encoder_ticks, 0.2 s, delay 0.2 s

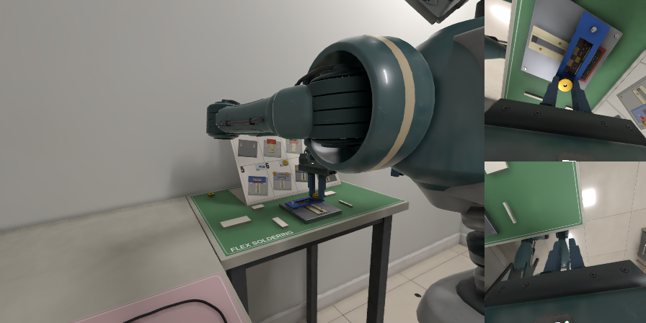R joints 121 48 -121 136 -81 71 71, 308 -172 956, -1 0 -100, 17 -99 0, 15. L joints 88 26 -98 109 85 -82 -165, 390 54 891, 0 0 -100, 93 36 0, 25. Torso joints 382. Base. Camera -231 440 1161, 95 -22 -21, -24 -97 -6
3421,2597,668,3596,1130,2855,2853,15,3046,2343,930,3288,3016,1116,165,25,382,0,0,2048

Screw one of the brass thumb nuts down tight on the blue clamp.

3421,2597,668,3596,1131,2856,2853,15,3030,2343,950,3286,3007,1096,566,40,382,0,0,2048
